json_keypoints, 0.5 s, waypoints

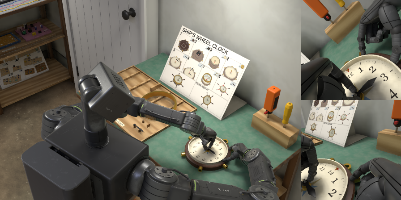R 576 -189 833, -12 66 -74, 98 20 1, 39, tips 16 4 104, 15 76 106, 5 37 61, -8 34 54, -17 33 49. L 557 -103 841, 0 -1 -100, -97 25 0, 2, tips 12 -29 105, 13 -49 105, 5 -37 63, -8 -34 56, -18 -33 50. Base. Camera -530 -652 2054, 61 48 -63, 61 -79 -1
{"right": {"points": [591.1, -267.8, 922.0, 547.1, -194.5, 832.7, 605.2, -182.7, 833.5], "thumb": [16.2, 4.2, 104.2], "index": [14.6, 75.7, 106.1], "middle": [5.3, 36.7, 60.6], "ring": [-8.0, 33.8, 54.4], "little": [-17.4, 32.9, 48.9]}, "left": {"points": [556.6, -102.2, 961.5, 546.3, -100.4, 841.4, 567.1, -105.9, 841.5], "thumb": [12.3, -29.0, 104.7], "index": [13.3, -49.5, 105.4], "middle": [4.9, -36.7, 62.8], "ring": [-8.1, -33.8, 55.6], "little": [-17.9, -32.7, 50.3]}, "base": [0.0, 0.0, 0.000]}

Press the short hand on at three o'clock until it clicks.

{"right": {"points": [591.4, -265.8, 916.4, 545.8, -193.2, 827.1, 604.7, -181.0, 827.3], "thumb": [12.6, 4.1, 104.2], "index": [13.0, 76.8, 105.9], "middle": [5.3, 36.6, 60.5], "ring": [-8.0, 33.8, 54.9], "little": [-17.2, 32.9, 49.3]}, "left": {"points": [557.4, -102.1, 957.9, 546.4, -100.1, 837.9, 568.1, -105.8, 837.9], "thumb": [13.0, -27.9, 104.0], "index": [12.3, -51.7, 105.5], "middle": [4.9, -36.6, 62.7], "ring": [-8.6, -34.0, 54.9], "little": [-17.7, -32.7, 50.4]}}
